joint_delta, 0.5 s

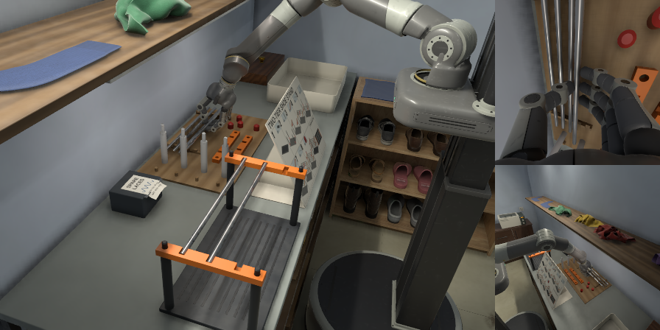R joints 24 71 25 75 -58 25 -158, 801 -101 64, 38 -2 -93, -93 2 -38, 6, tips 0 -17 175, 30 13 177, 0 13 178, -30 13 177. Torso joints 913. Base. Camera 262 1267 820, 22 -81 -54, -95 -30 5

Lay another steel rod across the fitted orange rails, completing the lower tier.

R505488507507503510491494t500509496i500495498m500495498r500496498 B500500500
